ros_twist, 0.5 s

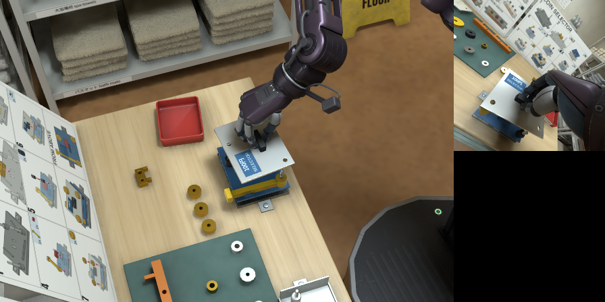R 496 -112 963, 7 0 -100, 100 -4 7, 7, tips 12 29 105, 21 47 106, 5 49 105, -8 33 49, -18 33 45. Base. Camera 766 552 1923, -18 -56 -81, -94 34 -3

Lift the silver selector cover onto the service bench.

twist: {linear: {x: -0.010, y: 0.211, z: 0.010}, angular: {x: 0.00, y: 0.00, z: 0.00}}
gripper: {position: 0.000}
thumb: {thumb_x: 0.000, thumb_y: 0.000, thumb_z: 0.000}
index: {index_x: 0.000, index_y: 0.000, index_z: 0.000}
middle: {middle_x: 0.000, middle_y: 0.000, middle_z: 0.000}
ring: {ring_x: 0.000, ring_y: 0.002, ring_z: -0.003}
little: {little_x: 0.000, little_y: 0.002, little_z: -0.003}
cmd_vel: {linear: {x: 0.000, y: 0.000}, angular: {z: 0.000}}
